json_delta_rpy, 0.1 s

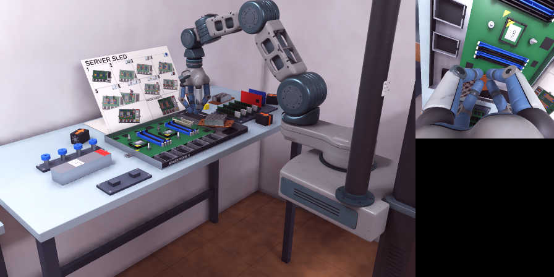R 663 72 95, 0 0 -100, 94 -35 0, 16, tips 0 -18 158, 17 0 158, 0 17 158, -16 0 158. Base. Camera -467 972 584, 70 -60 -39, -65 -76 0

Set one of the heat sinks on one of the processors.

{"arm": {"position": {"x": -0.9, "y": -3.4, "z": 0.4}, "grip": 0.49, "thumb": {"thumb_x": 0.0, "thumb_y": -11.8, "thumb_z": -0.6}, "index": {"index_x": 11.8, "index_y": 0.0, "index_z": -0.4}, "middle": {"middle_x": 0.0, "middle_y": 11.2, "middle_z": -0.6}, "ring": {"ring_x": -12.0, "ring_y": 0.0, "ring_z": 0.0}}}
